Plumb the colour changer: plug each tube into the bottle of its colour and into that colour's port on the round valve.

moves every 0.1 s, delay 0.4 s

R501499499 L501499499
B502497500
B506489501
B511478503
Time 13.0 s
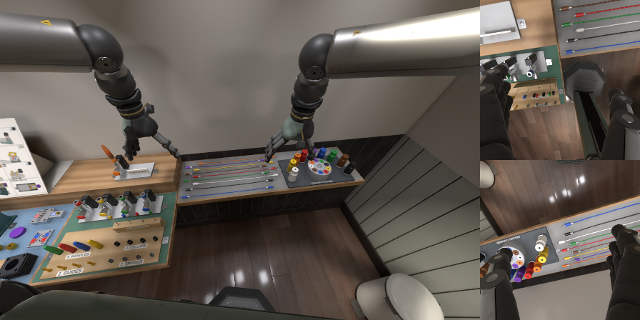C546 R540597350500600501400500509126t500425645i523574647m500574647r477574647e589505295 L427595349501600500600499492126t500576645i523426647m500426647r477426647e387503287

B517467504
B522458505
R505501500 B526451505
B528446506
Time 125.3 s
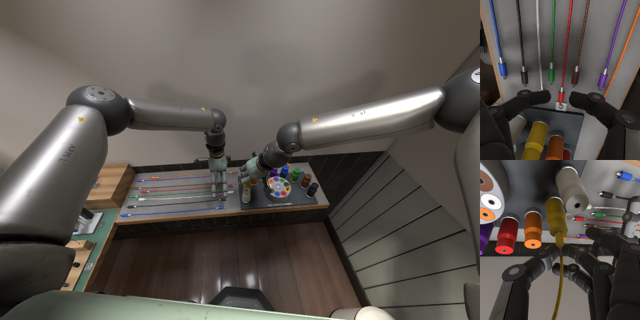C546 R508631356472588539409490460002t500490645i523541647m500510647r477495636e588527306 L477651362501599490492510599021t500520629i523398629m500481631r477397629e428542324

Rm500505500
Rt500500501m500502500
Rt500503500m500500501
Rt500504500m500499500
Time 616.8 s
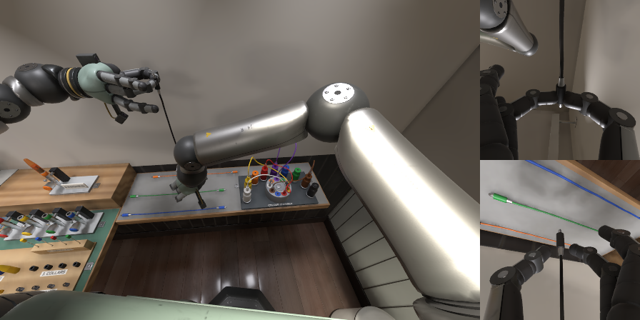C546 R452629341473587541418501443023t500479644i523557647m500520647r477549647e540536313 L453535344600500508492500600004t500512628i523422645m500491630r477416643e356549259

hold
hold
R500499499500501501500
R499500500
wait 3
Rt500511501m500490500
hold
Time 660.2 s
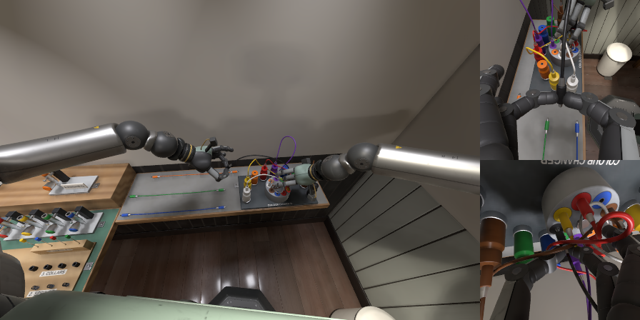C546 R552639358471583547405480476000t500498641i523562647m500516648r477554648e628550280 L488615348577563514511509401004t500512628i523422645m500491630r477413642e372556293

hold
hold
hold
hold
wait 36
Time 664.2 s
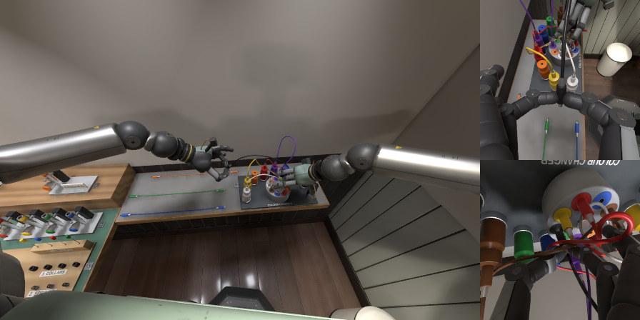C546 R552639358471583547405480476000t500498641i523562647m500516648r477554648e628550280 L488615348577563514511509401004t500512628i523422645m500491630r477413642e372556293

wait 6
R501505499
R502510498
R503514497e498503504
R503518497e497505504
R503520497r500496499
R504522497
R504522496r500496499
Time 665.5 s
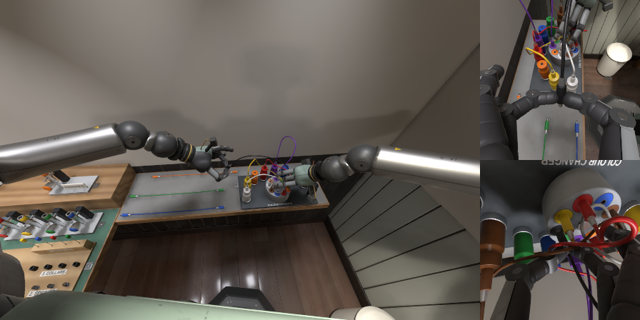C546 R553641358470583547405479476000t500500640i523562647m500518648r477554648e628551280 L488615349577563514512509401004t500512628i523422645m500491630r477413642e372556293

R504520495r500496499
R501512496r500496499
R500499496
R499495496m500483493
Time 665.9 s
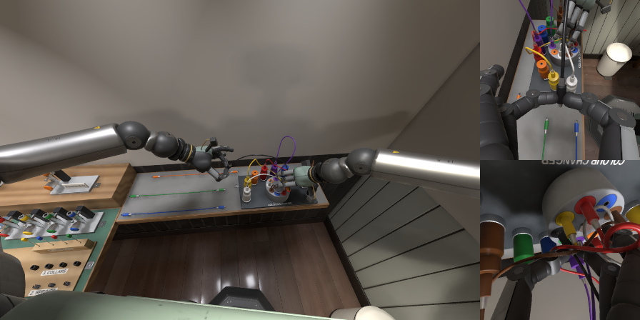C546 R553642359469582548405479476000t500504637i523562647m500522648r477551648e629552281 L488615349577563514512509401004t500512628i523422645m500491630r477413642e373556294

R499494497
hold
hold
R500499499500500500500
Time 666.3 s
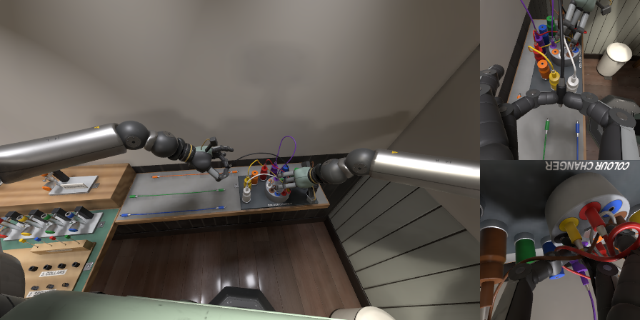C546 R553644358470583546405479476000t500506636i523564646m500514647r477547647e628552280 L488615349577563514511508401004t500512628i523422645m500491630r477413642e372556293

hold
hold
hold
hold
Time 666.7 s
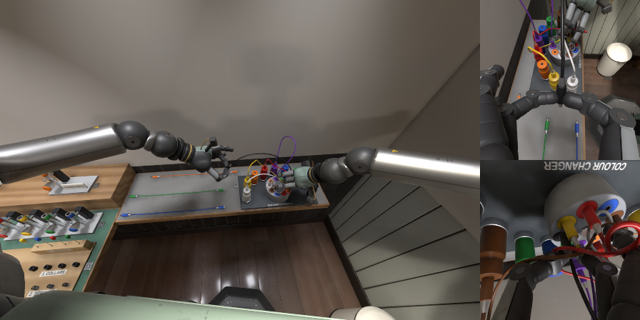C546 R553643357471584546405480476000t500506637i523563647m500514647r477546647e628551280 L488614348577563514511509401004t500512628i523422645m500491630r477413642e372556293

hold
hold
hold
hold
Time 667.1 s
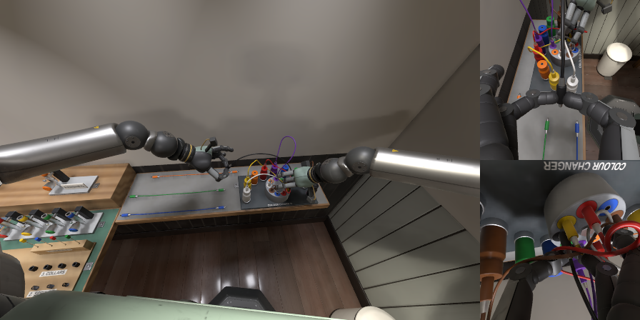C546 R553643357471584546405479476000t500506637i523563647m500514647r477546647e628551280 L488615348577563514511509401004t500512628i523422645m500491630r477413642e372556293

hold
hold
hold
hold
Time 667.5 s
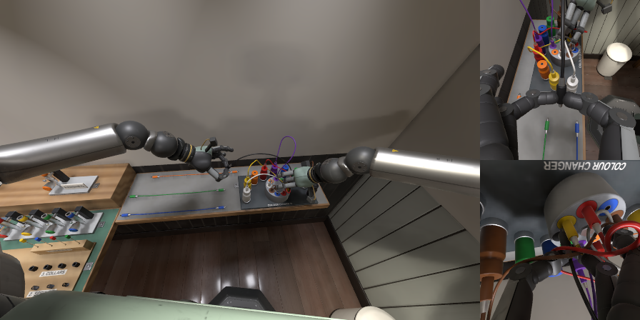C546 R553643357471584546405479476000t500506637i523563647m500514647r477546647e628551280 L488615348577563514511509401004t500512628i523422645m500491630r477413642e372556293

hold
hold
hold
hold
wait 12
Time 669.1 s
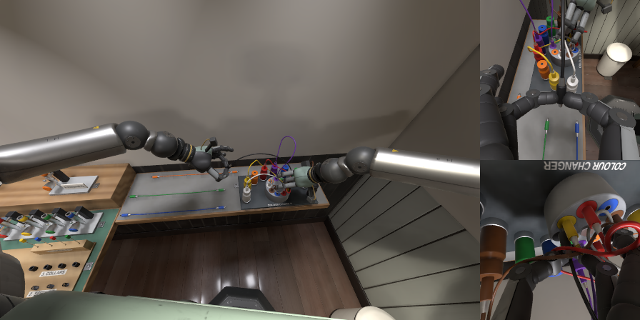C546 R553643357470584546405479476000t500506637i523563647m500514647r477546647e628551280 L488615348577563514511509401004t500512628i523422645m500491630r477413642e372556293

hold
Rt500493504i500496500m500501499
Rt500484506i500495500m500506499
Rt500484506i500495500
Rt500484506i500495500
Rt500484504i500495500
Rt500486503
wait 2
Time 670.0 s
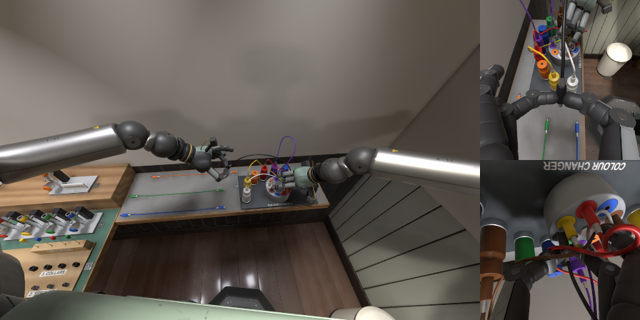C546 R553643357470584546405479476003t500496641i523559647m500517646r477546647e628551280 L488615348577563514511509401004t500512628i523422645m500491630r477413642e372556293

hold
hold
hold
hold
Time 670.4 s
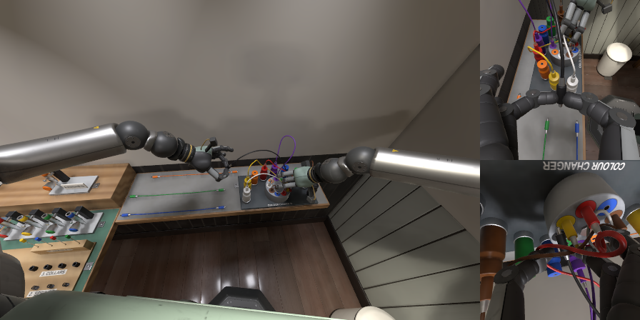C546 R553643357470584546405479476019t500482644i523557647m500519646r477546647e628551280 L488615348577563514511509401004t500512628i523422645m500491630r477413642e372556293

hold
hold
hold
hold
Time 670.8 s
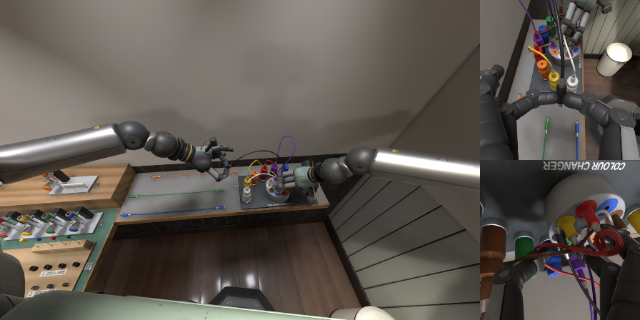C546 R553643358470584546405479477021t500480645i523557647m500519646r477546647e628551280 L488615348577563514511509401004t500512628i523422645m500491630r477413642e372556293

Rt500495500m500504500
hold
hold
hold
hold
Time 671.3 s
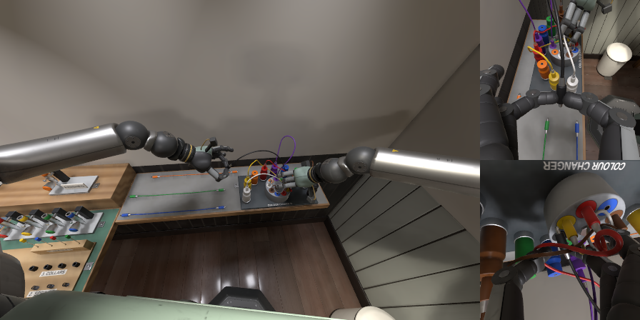C546 R553643358470584546405479477021t500480645i523557647m500519646r477546647e628551280 L488615348577563514511509401004t500512628i523422645m500491630r477413642e372556293

hold
Lt500485491m500527475
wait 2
R501490498
R502478496
R503465495
R503457493
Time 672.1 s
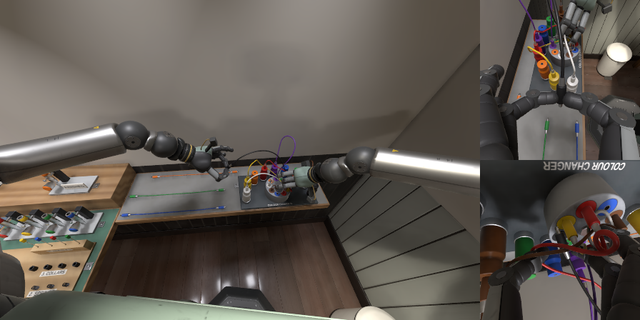C546 R553643357470584546405479477027t500477644i523557647m500522646r477546647e628551280 L488615348577563514511509401004t500512628i523422645m500491630r477413642e372556293

R503452493e505478489
R504451494e503476490
R504451494
R503451493500499499500
